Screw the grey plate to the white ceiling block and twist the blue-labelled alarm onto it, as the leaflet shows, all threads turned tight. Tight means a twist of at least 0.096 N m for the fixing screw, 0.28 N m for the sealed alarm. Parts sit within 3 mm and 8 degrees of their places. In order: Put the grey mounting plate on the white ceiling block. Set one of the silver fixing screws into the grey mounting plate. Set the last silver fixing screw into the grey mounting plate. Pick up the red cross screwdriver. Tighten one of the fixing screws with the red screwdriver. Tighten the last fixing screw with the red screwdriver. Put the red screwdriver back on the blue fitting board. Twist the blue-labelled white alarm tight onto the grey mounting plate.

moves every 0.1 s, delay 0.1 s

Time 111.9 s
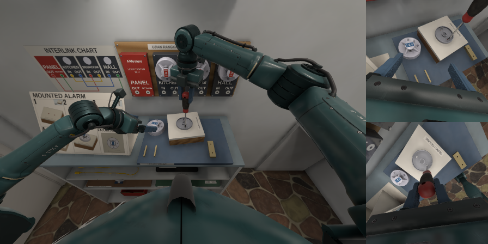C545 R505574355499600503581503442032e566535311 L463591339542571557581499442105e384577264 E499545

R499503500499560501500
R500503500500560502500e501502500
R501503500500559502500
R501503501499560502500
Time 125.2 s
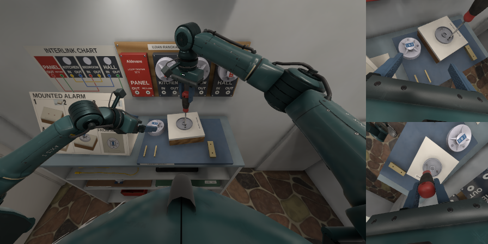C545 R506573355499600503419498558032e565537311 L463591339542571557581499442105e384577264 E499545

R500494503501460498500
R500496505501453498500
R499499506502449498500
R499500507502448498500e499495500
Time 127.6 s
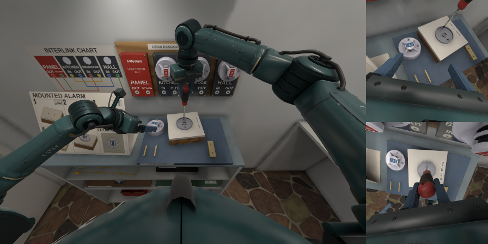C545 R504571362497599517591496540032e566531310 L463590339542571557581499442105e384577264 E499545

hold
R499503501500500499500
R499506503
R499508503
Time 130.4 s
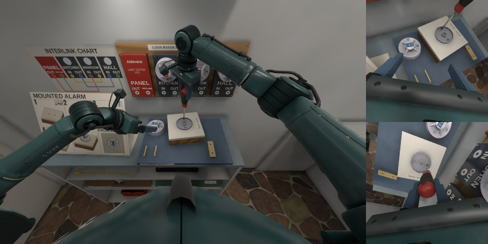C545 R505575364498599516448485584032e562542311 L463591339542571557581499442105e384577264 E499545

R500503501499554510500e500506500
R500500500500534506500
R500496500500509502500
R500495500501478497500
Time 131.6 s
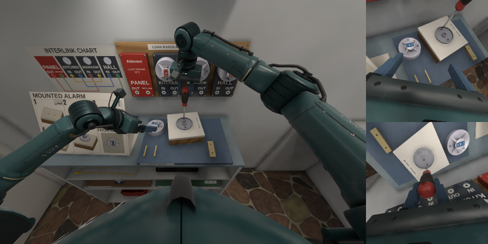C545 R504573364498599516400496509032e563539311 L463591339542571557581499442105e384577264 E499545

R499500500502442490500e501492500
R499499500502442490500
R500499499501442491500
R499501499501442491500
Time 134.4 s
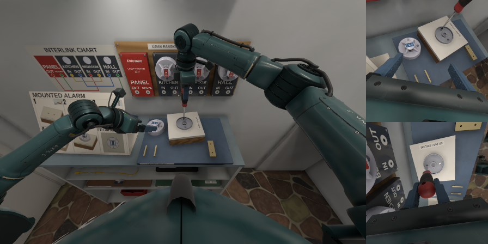C545 R504574364498599516506516401032e564535311 L463590339542571557581499442105e384577264 E499545

R500503502499559510500
R500503501499559510500e501505500
R501503501499559510500
R501503501499560510500
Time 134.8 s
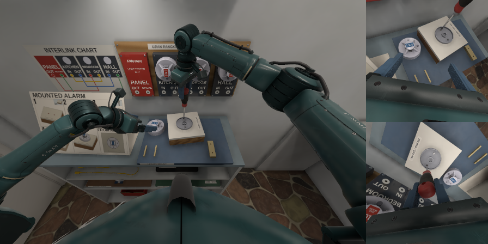C545 R504574364498599516427509433032e563537311 L463590339542571557581499442105e384578264 E499545

R501503501499559510500
R500503501499558510500e499504501
R500503501499559510500
R500503500499559510500
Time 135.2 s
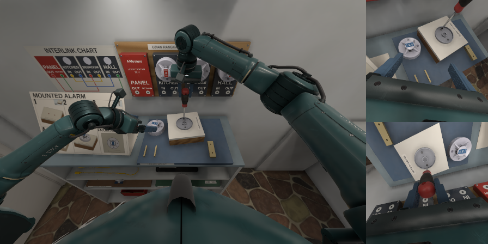C545 R504574364498599516401496513032e563539311 L463591339542571557581499442105e384577264 E499545

R500503500499559510500
R500503500499559510500e500506500
R500503500499559510500
R500503500499559510500
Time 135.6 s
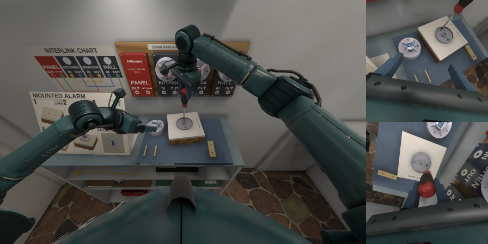C545 R505575364498599516448485584032e563542311 L463590339542571557581499442105e384577264 E499545

R499502500499555509500
R499499500500535506500
R500495500501509502500
R500494500501479497500
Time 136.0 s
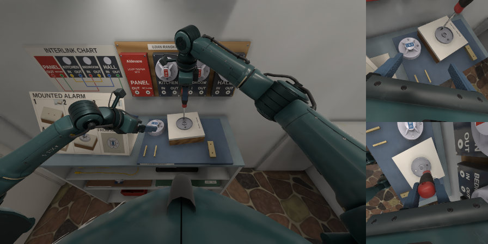C545 R505574364498599516508484598032e562544311 L463591339542571557581499442105e384577264 E499545

R500496500501455493500e504490500
R500500501501445491500e504490500
R501500501502443491500
R500499501501442490500
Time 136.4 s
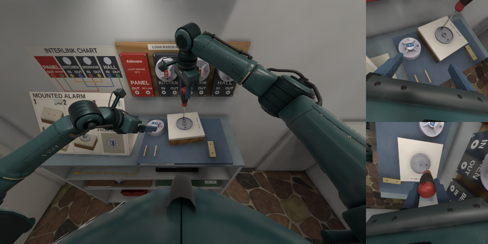C545 R505573364497599516445485582032e563541311 L463591339542571557581499442105e384577264 E499545

R499499501501441490500
R499500500501442490500
R499500500502442491500e503493500
R499500500502442491500
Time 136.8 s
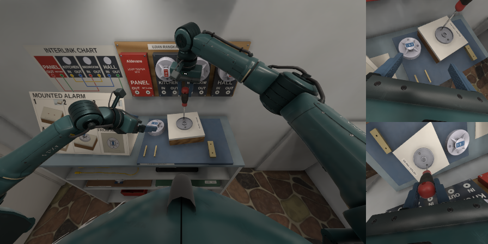C545 R504573364498599516401496509032e563540311 L463591339542571557581499442105e384577264 E499545

R499499500501442490500
R500500500501442490500
R499499500502442490500
R499500499502443491500e501494500
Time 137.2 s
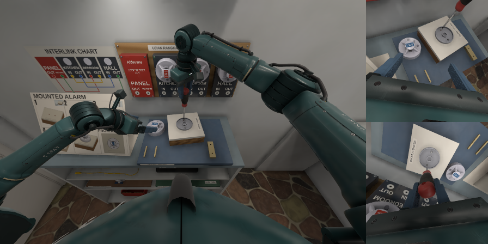C545 R504574364498599516430510430032e563538311 L463592339542571557581499442105e384578263 E499545

R499500499501442490500
R500500500501442490500
R500499499501443491500
R500500499501442491500e502495500
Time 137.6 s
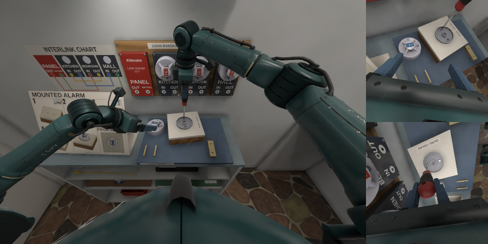C545 R504572364498599516511516402032e564534311 L463590339542571557581499442105e384577264 E499545

R500500499502442490500
R500500499502441490500
R501501499501442491500
R501500500501443491500
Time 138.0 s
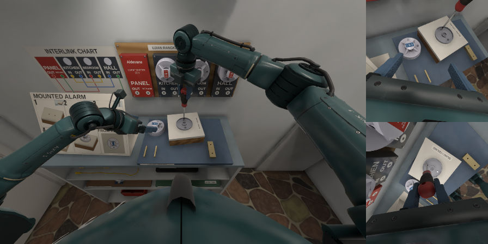C545 R504574363498599516584511447032e564535311 L463591339542571557581499442105e384578264 E499545

R501500500502447491500e503495499
R500503500501466494500
R500507501
R499506501500498500500
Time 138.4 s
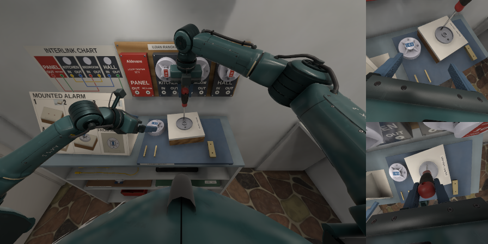C545 R504574364498599516600501506032e565533311 L463591339542571557581499442105e384577264 E499545

hold
hold
R500504502499525504500
R500505502499549508500
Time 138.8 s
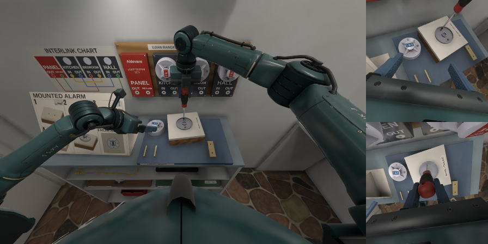C545 R504575364498599516600502502032e565533311 L463591339542571557581499442105e384577264 E499545

R499504501499557510500
R499504502499558510500e500503500
R499504502499559510500
R500504502499559510500
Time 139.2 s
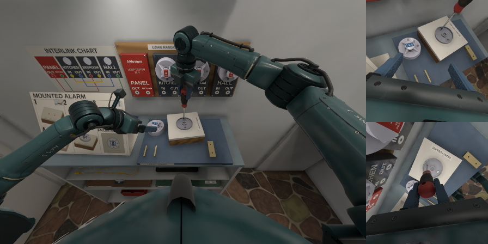C545 R504575364498599516566513426032e564535311 L463591339542571557581499442105e384578264 E499545

R500504502499559510500
R500504502499559510500
R500504502499559510500e500505500
R500504502499559510500e501502500
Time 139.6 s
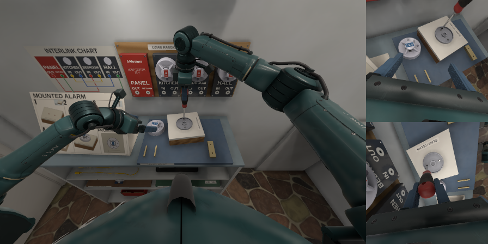C545 R504575364498599516484515403032e563537311 L463591339542571557581499442105e384577264 E499545

R501504502499558510500
R501504502500559510500
R501504501500559510500
R501504501499559510500
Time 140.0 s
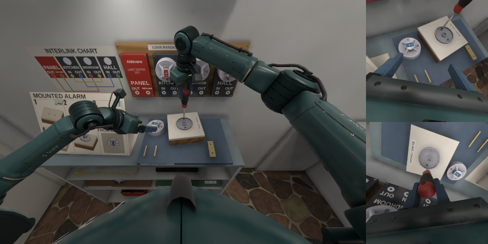C545 R504575365498599516413506451032e563538311 L463591339542571557581499442105e384578264 E499545

R501504501499559510500e501505500
R500504501499558510500
R500504501499559510500
R500504501499559510500
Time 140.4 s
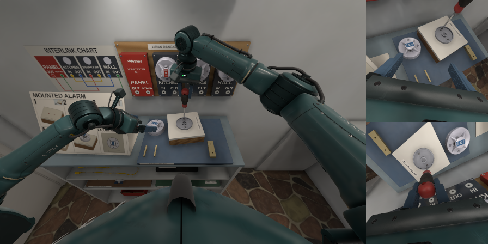C545 R505575364498599516406492535032e563540311 L463590339542571557581499442105e384577264 E499545

R500504500499559510500
R500504500499559510500e501508499
R500504500499559510500e501507499
R500503501499555510500e500509499
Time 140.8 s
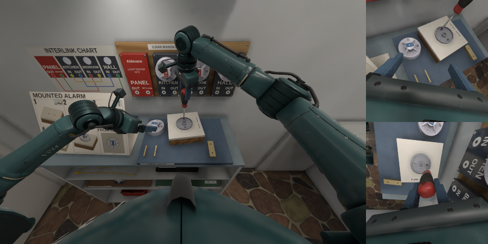C545 R505575364498599516468484593032e562543311 L463590339542571557581499442105e384577264 E499545

R499500500500535506500
R499496500501509502500
R500495500501479497500
R500496501502455493500
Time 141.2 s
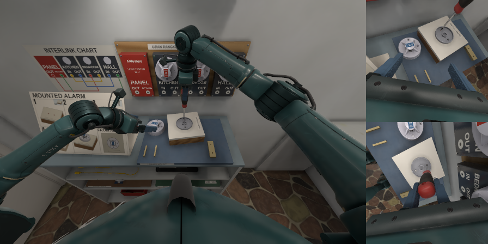C545 R505574364498599516502484599032e562545311 L463591339542571557581499442105e384577264 E499545

R500499501502444491500e505491500
R500500501501442491500
R501499501501443490500
R500500500501443490500
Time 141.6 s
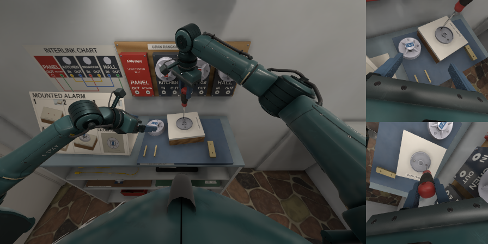C545 R505574364497599516427487567032e563541311 L463590339542571557581499442105e384577264 E499545

R499500500501443490500
R499499501501442491500e502492500
R499499500501442491500
R500500500502442490500
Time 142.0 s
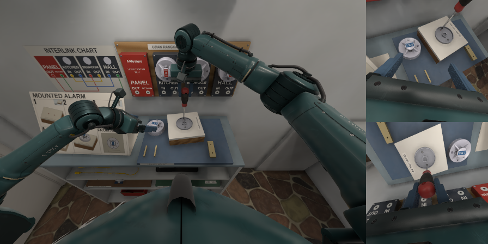C545 R504574364497599516401500487032e563539311 L463591339542571557581499442105e384577264 E499545

R499501500502443490500
R499499500501442490500
R499499499501442490500e500493500
R499500499501442491500
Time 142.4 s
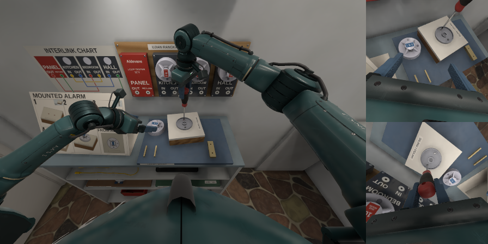C545 R504574364498599516447513416032e563538311 L463591339542571557581499442105e384577264 E499545

R500500500501442491500
R500500499502443491500
R500500499502443491500
R500500499502442490500e501495500
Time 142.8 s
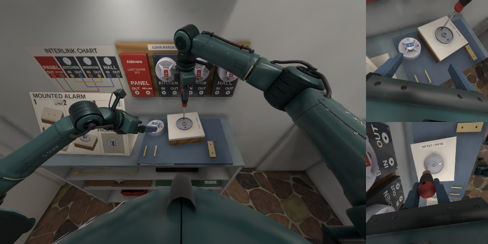C545 R504574364497599516532516407032e564536311 L463591339542571557581499442105e384577264 E499545

R500500500501442490500
R500499499501442490500
R501500499502442491500e503495500
R501501500502446491500
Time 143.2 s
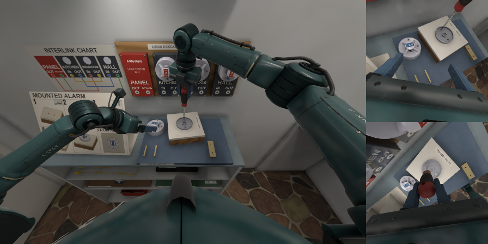C545 R504574363498599516594508466032e564534311 L463590339542571557581499442105e384577264 E499545

R501504500501467494500
R499507501500488498500
R500506501
hold
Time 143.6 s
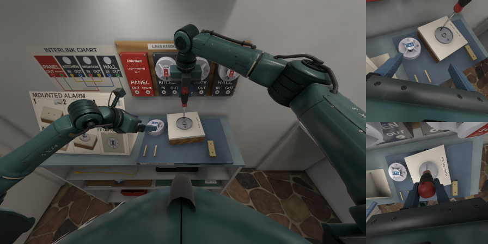C545 R504574364498599517600501506032e565533311 L463590339542571557581499442105e384577264 E499545

hold
hold
R500506501499525505500
R499505502498549509500
R499505502498558510500
